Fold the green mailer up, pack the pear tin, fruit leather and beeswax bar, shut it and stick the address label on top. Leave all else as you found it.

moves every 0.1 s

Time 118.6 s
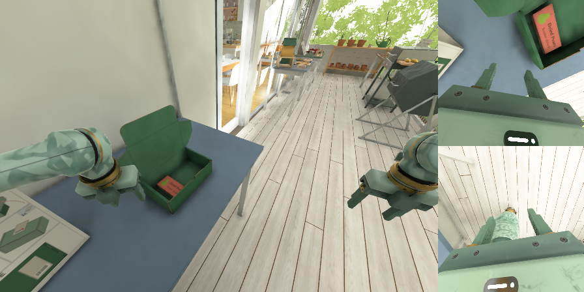C539 R608599305500600500590500457070e641542241 L439595314496599514597500525060e377550274 E500539

B514465564
B515463569
B516460573
B517458577
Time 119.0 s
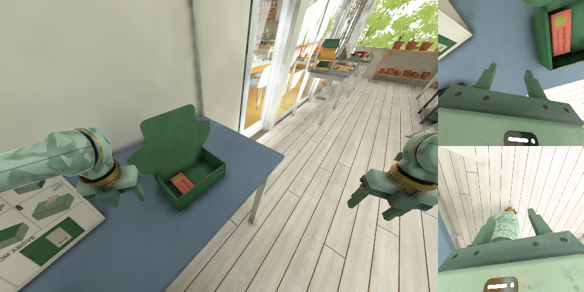C539 R608599305500600500590500457070e641542241 L439596314497599514597500525060e377550274 E500539

B518456580
B519455582
B520454585
B520454587
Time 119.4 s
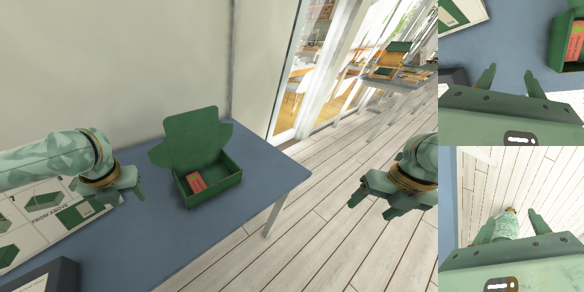C539 R608599305500600500590500457070e641542241 L439595314496599514597500525060e377550274 E500539

B520453587
B520452587
B519453586
B519454586
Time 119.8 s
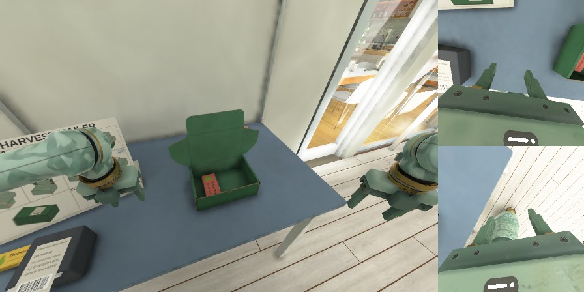C539 R608599305500600500590500457070e641542241 L439595314496599514597500525060e377550274 E500539

B519455584
B519456581
B518457578
B516459574
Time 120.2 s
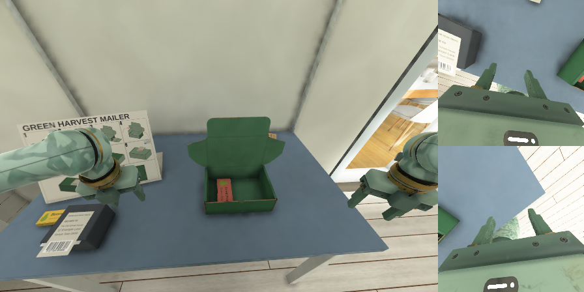C539 R608599305500600500590500457070e641542241 L439595314496599514597500525060e377550274 E500539

B515462570
B514464566
B513467561
B512470555
